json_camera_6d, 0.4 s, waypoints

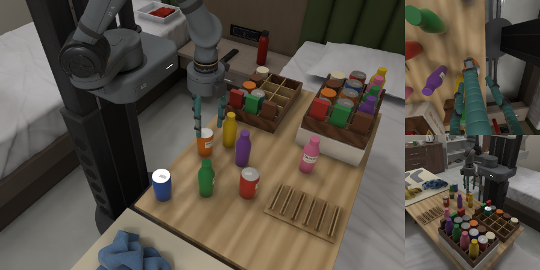R 8 -32 966, -1 73 69, -100 6 -7, 73. Base. Camera 1562, 0 -73 -69
{"arm": {"position": [0.008, -0.032, 0.966], "rotation": [0.091, 0.683, -0.725, -0.996, 0.058, -0.070], "gripper": 0.073}, "base": [0.000, 0.000, 0.000]}

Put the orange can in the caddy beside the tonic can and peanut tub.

{"arm": {"position": [0.009, 0.003, 0.999], "rotation": [0.092, 0.682, -0.725, -0.996, 0.060, -0.069], "gripper": 0.033}, "base": [0.000, 0.000, 0.000]}
